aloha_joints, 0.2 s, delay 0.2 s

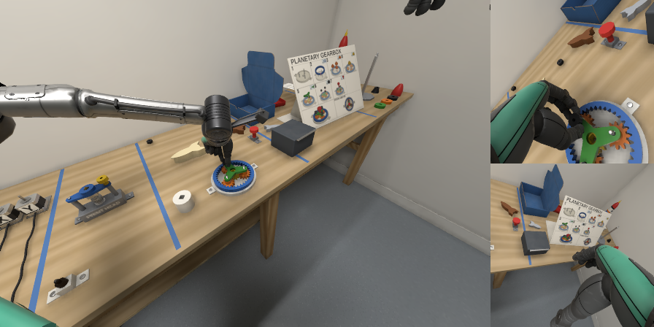R joints 136 42 -71 92 -90 101 -137, 521 -142 387, 0 1 -100, 99 16 0, 96, tips 15 -12 123, 21 106 124, 4 106 125, -13 107 122, -28 104 102. L joints 135 45 -123 112 67 -78 103, 570 204 55, 0 1 -100, -83 -56 -1, 16, tips 17 -31 124, 24 -62 124, 5 -62 125, -10 -40 62, -21 -40 56. Torso joints 142. Base. Camera 205 23 385, 72 23 -66, 25 -97 -7
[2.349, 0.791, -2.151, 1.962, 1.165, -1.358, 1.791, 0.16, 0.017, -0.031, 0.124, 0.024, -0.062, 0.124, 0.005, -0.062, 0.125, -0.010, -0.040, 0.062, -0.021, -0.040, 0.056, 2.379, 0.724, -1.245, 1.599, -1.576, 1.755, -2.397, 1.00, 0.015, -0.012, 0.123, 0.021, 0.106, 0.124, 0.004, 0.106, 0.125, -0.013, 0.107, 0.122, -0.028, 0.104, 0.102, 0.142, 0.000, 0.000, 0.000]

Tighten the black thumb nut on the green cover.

[2.339, 1.075, -2.125, 2.003, 1.273, -0.881, 0.807, 0.01, 0.016, -0.056, 0.114, 0.021, -0.050, 0.120, 0.005, -0.048, 0.119, -0.010, -0.041, 0.057, -0.021, -0.041, 0.052, 2.387, 0.723, -1.242, 1.596, -1.574, 1.761, -2.398, 1.00, 0.015, -0.012, 0.123, 0.021, 0.106, 0.124, 0.004, 0.106, 0.125, -0.013, 0.107, 0.122, -0.028, 0.104, 0.102, 0.140, 0.000, 0.000, 0.000]
